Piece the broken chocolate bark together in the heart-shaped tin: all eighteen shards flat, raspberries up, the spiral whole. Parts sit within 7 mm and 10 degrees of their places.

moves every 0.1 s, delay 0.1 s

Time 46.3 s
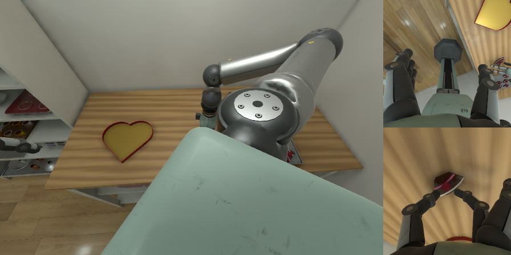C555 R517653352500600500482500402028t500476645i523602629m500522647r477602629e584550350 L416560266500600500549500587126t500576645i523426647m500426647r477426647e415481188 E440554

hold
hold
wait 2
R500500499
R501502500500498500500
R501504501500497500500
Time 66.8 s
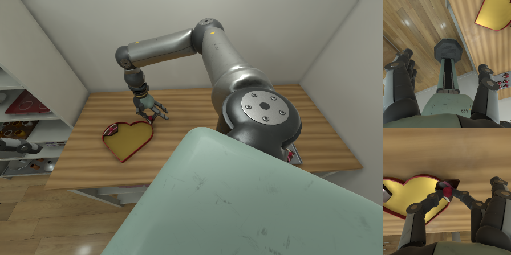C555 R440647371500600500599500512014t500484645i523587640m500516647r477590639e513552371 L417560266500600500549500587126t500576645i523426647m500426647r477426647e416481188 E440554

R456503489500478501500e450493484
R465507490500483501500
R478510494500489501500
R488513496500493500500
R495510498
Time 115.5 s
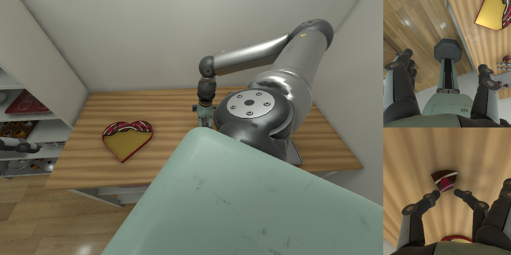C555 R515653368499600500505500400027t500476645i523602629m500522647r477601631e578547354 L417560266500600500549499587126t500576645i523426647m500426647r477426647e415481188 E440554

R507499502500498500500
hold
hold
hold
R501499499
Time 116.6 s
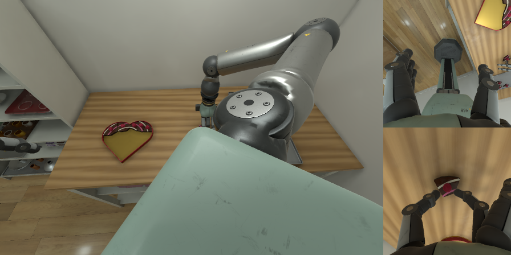C555 R517654369500600500507500400027t500476645i523602629m500522647r477601631e580546353 L416560266500600500549499587126t500576645i523426647m500426647r477426647e415481188 E440554

R501510499t500501500m500498500
R500509499t500505500m500495500
R500506499
R500503499t500505500m500495500
Rt500505500m500495500
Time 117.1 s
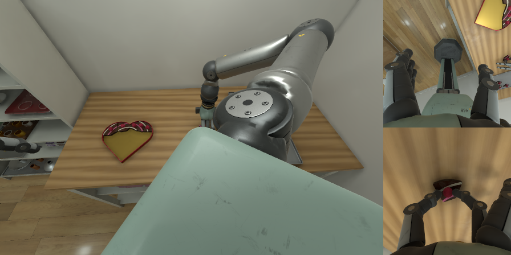C555 R517659369500600500507500400020t500480645i523602629m500518647r477601631e578547354 L416560266500600500549499587126t500576645i523426647m500426647r477426647e415481188 E440554

Rt500505500m500495500
Rt500501500m500498499
Rt500503498i500497503m500493497r500500499
Ri500494505r500497502
Rt500505498m500493497r500496503
Ri500494505m500493498r500498502
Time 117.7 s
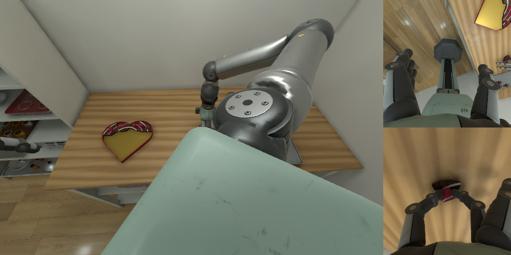C555 R517659369500600500507500400015t500482645i523600631m500515646r477598634e578547354 L416560266500600500549499587126t500576645i523426647m500426647r477426647e415481188 E440554

R500496498i500494505r500499500
R500490498i500494504
R499484499500501500500i500499501
R493476498500502500500i500500499
R483470495500503500500i500499501r500504497e495506503
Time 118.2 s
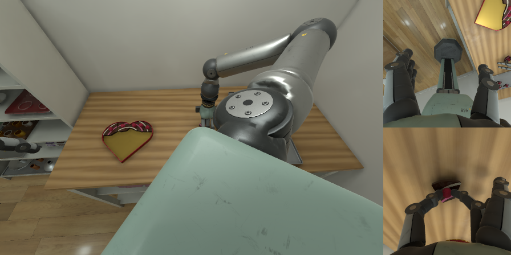C555 R517656369499600500507500400014t500483644i523592638m500515647r477590639e579546353 L416560266500600500549500587126t500576645i523426647m500426647r477426647e415481188 E440554

R465475491500505499500i500499500
R448485489500507499500
R441494488500509499500 L499500499
R438498487501509500500
R438499486501509500500
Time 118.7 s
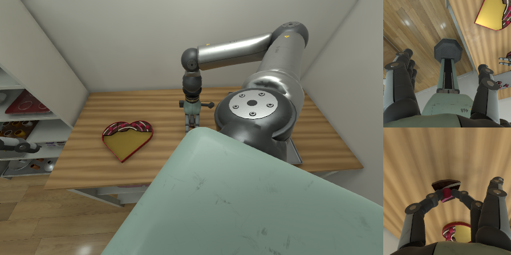C555 R496646365500600500496500400014t500483644i523589640m500515647r477590639e565552363 L416560266500600500549500587126t500576645i523426647m500426647r477426647e415481188 E440554

R439498485500509500500
R439498485500509500500e432504515
R438499485501509500500e430494510
R441498488501509500500e433486505
R446500488501509500500e439482499
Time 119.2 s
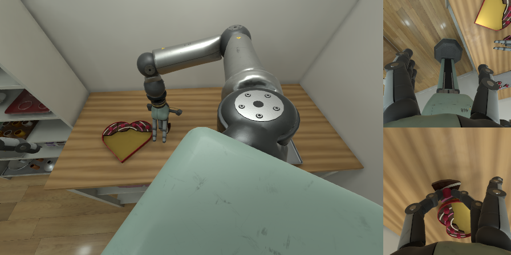C555 R462646357500600500479500402014t500483644i523588640m500515647r477590639e530556372 L417560266500600500549500587126t500576645i523426647m500426647r477426647e415481188 E440554

R454503490501507501500e447484495 Le500501503
R464506491500505501500e458488492
R477511494500504501500e472498494
R488512497e484503496
R495510498e492506498
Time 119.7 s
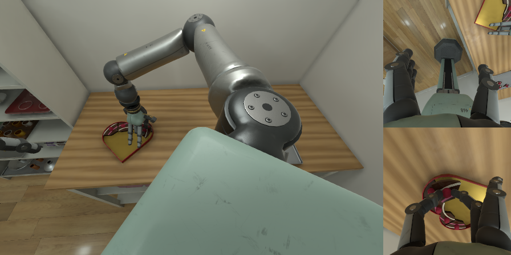C555 R439649352500600500467500406014t500483644i523588640m500515647r477590639e505549370 L417560266500600501549499587126t500576645i523426647m500426647r477426647e416481188 E440554

R499506499e496504500
R501503499500500500500
hold
hold
hold
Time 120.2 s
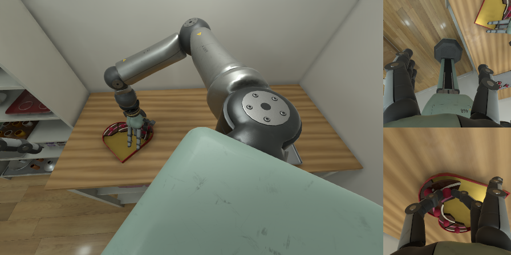C555 R438653352500600500466500406014t500483644i523588640m500515647r477590639e503552369 L417560266500600500549500587126t500576645i523426647m500426647r477426647e415482188 E440554

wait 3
R501500499
R501502499500501500500
R501504499
R500504499
R500504498
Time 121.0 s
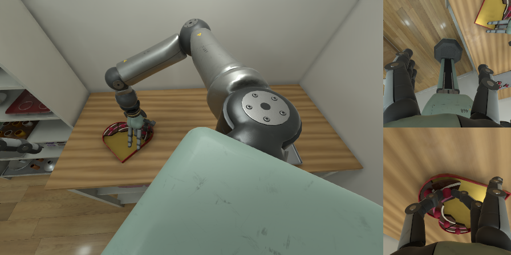C555 R438654352500600500466499406014t500483644i523588640m500515647r477590639e503552370 L417560266500600500549499587126t500576645i523426647m500426647r477426647e415482188 E440554

R501504498
R502504500
R503503501
R503503501
R503503501t500504499r500504497
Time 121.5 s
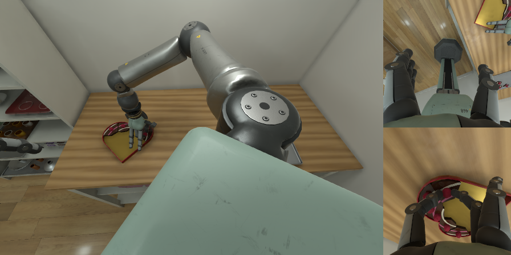C555 R439657352500600500466499406014t500483644i523588640m500515647r477590639e503554369 L417560266500600500549499587126t500576645i523426647m500426647r477426647e415482188 E440554

R503503500t500502500i500503498m500497499r500502499
Rt500500499i500501500m500501500r500501500
R501500499t500499500
Rm500501500r500499501
Rt500499500i500499500m500501500
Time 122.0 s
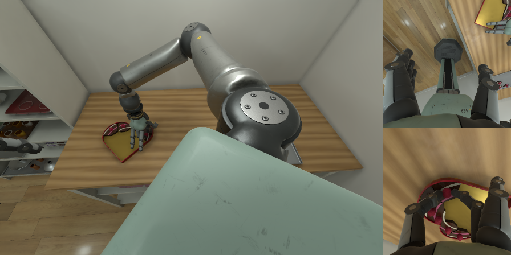C555 R439659353500600500466499406016t500482644i523588640m500516647r477591639e504554370 L417560266500600500549500587126t500576645i523426647m500426647r477426647e415482188 E440554

Rt500498500i500498501m500501500
Ri500498502m500501500
Ri500503498m500502500r500504497
Ri500510493r500508494
R500494499i500511492r500508494
R500487499i500511492r500507494
R506479502500499500500t500497500i500507494m500504499r500505495
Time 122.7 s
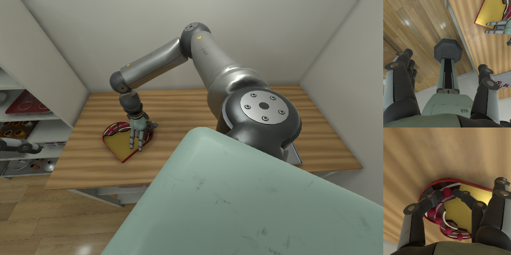C555 R439658353500600500466499406021t500480645i523595636m500518647r477596635e504554370 L417560266500600500549500587126t500576645i523426647m500426647r477426647e415482188 E440554

R516474506500496500500i500504496m500503500
R530477514500493500500t500497500i500503497m500503500
R545486523500490500500i500503498
R553495527500488500500
R555499529500487500500i500503497
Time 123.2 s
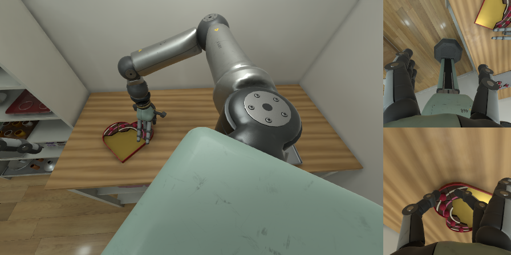C555 R452648360499600500475500403027t500477645i523599632m500522647r477597634e519550372 L417560266500600501549499587126t500576645i523426647m500426647r477426647e415482189 E440554

R555500529500488500500r500504497
R555499528499488500500
R556499529499487500500
R554499529500487500500r500504496
R554499529501487500500
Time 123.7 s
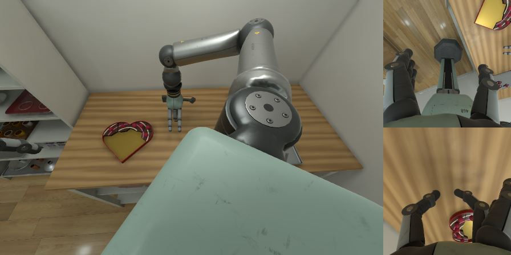C555 R482648377499600499499499400028t500477645i523602629m500522647r477599632e551552368 L417560266500600501549499587126t500576645i523426647m500426647r477426647e415482188 E440554

R555500529500487500500r500504497e539508482
R554500528500487500500r500502498e534510481
R554499529500487500500r500503497e529507482
R555499529500487500500e525498484
R555500529501487500500e519490488
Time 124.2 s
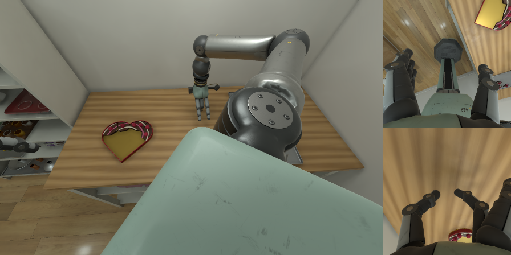C555 R512647394500600499523499403028t500477645i523602629m500522647r477601630e572555358 L416559266500600500549499587126t500576645i523426647m500426647r477426647e415481188 E440554

R555500529501487500500e513486490 Le499500502
R554498530501487500500e509486493
R555498530501487500500e504491496
R555499530501487501500e500494499
R552499529501488501500e496497503
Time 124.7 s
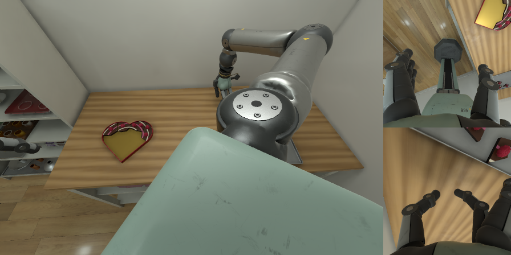C555 R542647411500600500546500411028t500477645i523602629m500522647r477602629e579549353 L416559266500600501549499587126t500576645i523426647m500426647r477426647e415481188 E440554

R551499527501489500500e490501506
R545501524501489499500
R538502520501491499500
R528505514501493500500
R519508510501495500500
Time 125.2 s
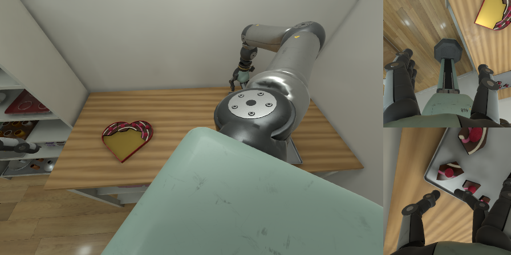C555 R566648425499600500562500422028t500477645i523602629m500522647r477603629e574549357 L416559266500600500549499587126t500576645i523426647m500426647r477426647e414482188 E440554

R511508505
R504505501
R501503499
hold
R500499498500500500500
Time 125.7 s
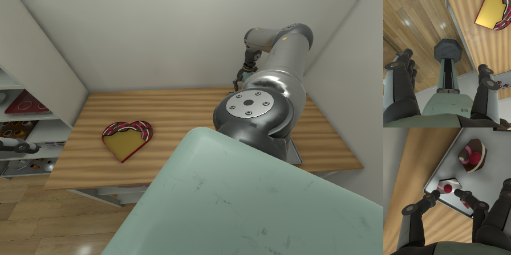C555 R573652429500600500567500425028t500477645i523602629m500522647r477603629e570551359 L416560266500600500549499587126t500576645i523426647m500426647r477426647e414482188 E440554

hold
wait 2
R500502497
R499506496
R499509496500499500500
R500510497t500501500m500498500
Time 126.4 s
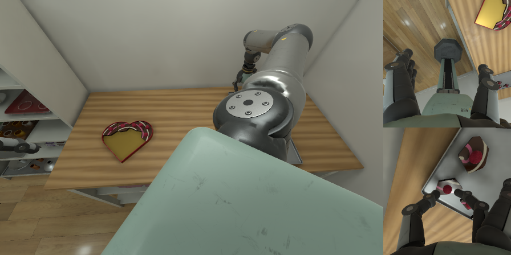C555 R573654428500600500567500426028t500477645i523602629m500522647r477603629e570552359 L416560266500600500549499587126t500576645i523426647m500426647r477426647e414482188 E440554

R500508498t500504500m500495500
R501505498m500495500
R501503499t500504500m500495500
Rt500504500m500495500
R500499498t500504500m500495500
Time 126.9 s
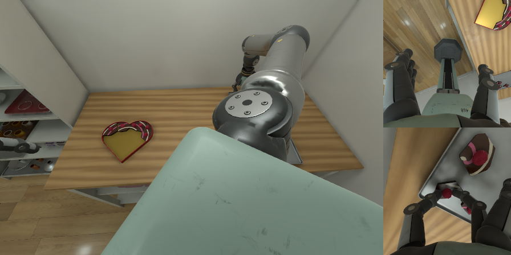C555 R573659428500600500567500426018t500480645i523602629m500517647r477603629e569553360 L416560266500600500549500587126t500576645i523426647m500426647r477426647e414482188 E440554

Rt500504500m500499500
Rt500502499i500499501m500495498r500499501
R500499499t500503499i500495504m500493497r500495505
Ri500494505r500494505
R500497499t500504499i500494505m500492498r500494505
R500495498i500494505r500494505
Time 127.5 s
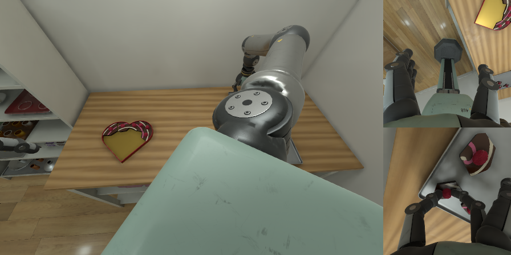C555 R573658428500600500567500426015t500482645i523599632m500515647r477599632e569553360 L416560266500600500549499587126t500576645i523426647m500426647r477426647e414482188 E440554

R500490498i500493505m500493498r500494505
R499484498
R491476494t500505498i500496503r500499500
R480472489500501500500i500496502
R465478482500502500500
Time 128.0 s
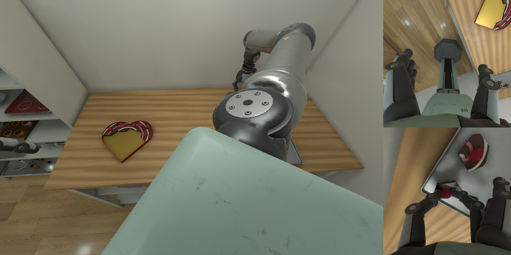C555 R571652427500600500567500426015t500482645i523591639m500514647r477592638e572550358 L416560266500600500549500587126t500576645i523426647m500426647r477426647e414481188 E440554

R451487476500502500500e510498492
R442494473500502500500e506503495
R441498473500503500500
R442500472499503500500
R441499472499502500500
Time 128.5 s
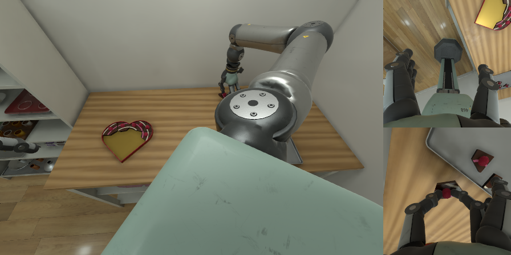C555 R545645415500600501564500423014t500482645i523587640m500514647r477589640e578548354 L416559266500600500549500587126t500576645i523426647m500426647r477426647e415481188 E440554

R440499472499502500500
R442499473500503500500
R442499473
R441498473500502500500
R441498473500503500500
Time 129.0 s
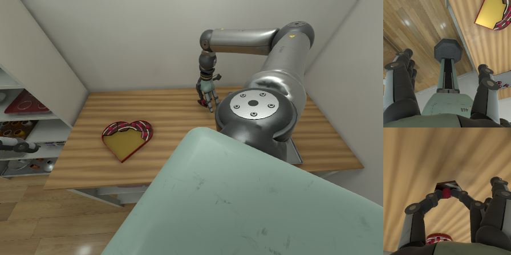C555 R516645402500600500560500420014t500482645i523587640m500514647r477589640e569551360 L416559266500600500549500587126t500576645i523426647m500426647r477426647e415481188 E440554

R441499473500503500500
R442499473500502500500e458506518
R440498472500502500500e454504515
R441498473500503500500
R442500473500503500500e446502511
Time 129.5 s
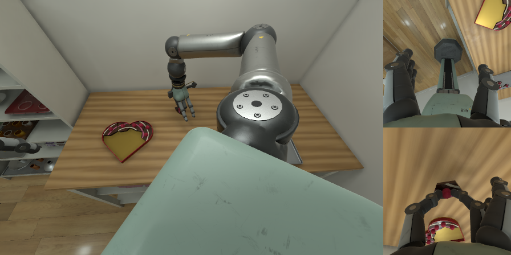C555 R480646386500600500556500417014t500482645i523587640m500514647r477589640e548555369 L417560266500600500549500587126t500576645i523426647m500426647r477426647e415482188 E440554

R442499473e443494508
R442497474500502501500e440485503 Le500500502
R443498474500503500500e437479499 Le500500501
R442498474501503500500e435478493
R440498474501503500500e435485488
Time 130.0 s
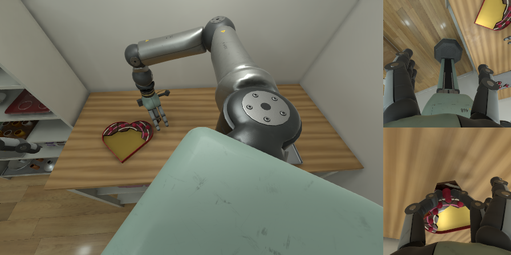C555 R448646371500600499552499415014t500482645i523587640m500514647r477589640e517550372 L417560266500600500549500587126t500576645i523426647m500426647r477426647e415481188 E440554

R441498474e438495483
R442499473500502501500e440500478
R442499473500503501500e440497473 Le500501502
R443498474501503501500e443496468
R448499476
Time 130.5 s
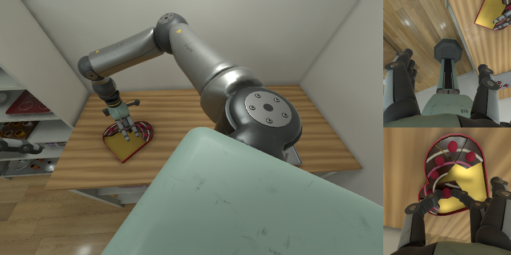C555 R415647357500600499548499412014t500482645i523587640m500514647r477589640e484546361 L417560266500600500549500587126t500576645i523426647m500426647r477426647e415482188 E440554

R453501478500502501500
R464506482
R477510489
R487513493501500501500
R495511497
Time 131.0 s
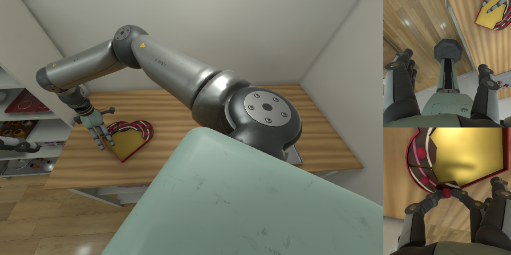C555 R394648347500600499545499411014t500482645i523587640m500514647r477589640e463548346 L417559266500600501549499587126t500576645i523426647m500426647r477426647e416481189 E440554

R500506499
R502502500
hold
hold
hold
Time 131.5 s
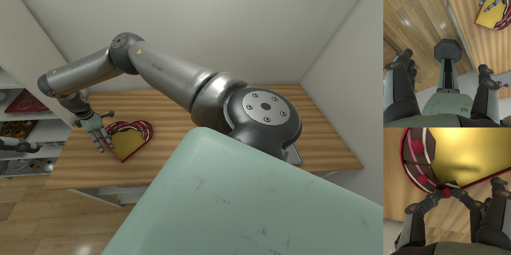C555 R392652346499600500545500411014t500482645i523587640m500514647r477589640e461551344 L417559266500600501549499587126t500576645i523426647m500426647r477426647e416481188 E440554

hold
hold
hold
R502499500
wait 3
R502500498
R502502498
